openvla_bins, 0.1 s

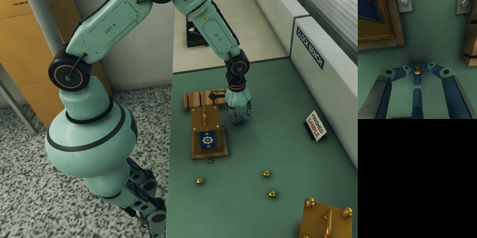R 229 -2 1047, 16 73 66, 59 -61 53, 17, tips 0 -15 147, 15 9 147, -14 8 147. Base. Camera 755, -17 -73 -66

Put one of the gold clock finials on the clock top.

128 128 128 128 128 128 0 128 129 128 127 127 128 128 128 128 128 128 128
